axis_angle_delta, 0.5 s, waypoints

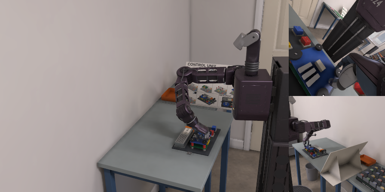R 275 25 63, 0 0 -100, -100 1 0, 17, tips 14 20 104, 13 63 105, 6 36 63, -8 34 55, -18 33 50. Base. Camera 287 1503 992, 17 -90 -41, -98 -17 -5

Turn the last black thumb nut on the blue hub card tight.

position: -1.0 2.9 0.0; rotation: 0.47 -0.82 -0.32 0.4; gripper: 1.5; thumb: -0.1 -0.1 0.0; index: 0.0 -0.7 -0.1; middle: -0.1 0.0 -0.1; little: 0.0 0.0 0.0
base: 0.0 0.0 0.0
